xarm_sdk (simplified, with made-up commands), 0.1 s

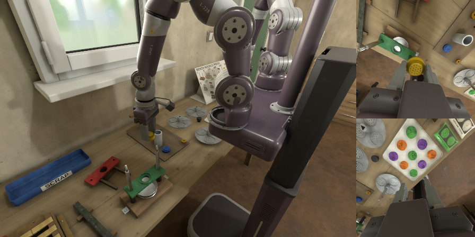R 248 -327 273, 0 0 -100, -60 -80 0, 42. L 299 333 254, 1 -1 -100, 35 -94 1, 43. Base. Camera -144 662 666, 56 -63 -53, -74 -67 1
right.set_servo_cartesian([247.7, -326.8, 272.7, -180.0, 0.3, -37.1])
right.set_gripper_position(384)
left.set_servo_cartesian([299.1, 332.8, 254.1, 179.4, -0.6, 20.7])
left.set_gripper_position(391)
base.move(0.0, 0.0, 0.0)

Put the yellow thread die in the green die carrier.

right.set_servo_cartesian([247.4, -326.7, 272.9, -180.0, 0.3, -37.1])
left.set_servo_cartesian([273.2, 374.9, 267.5, 180.1, -0.4, 16.5])
left.set_gripper_position(301)
base.move(0.0, 0.3, 0.0)
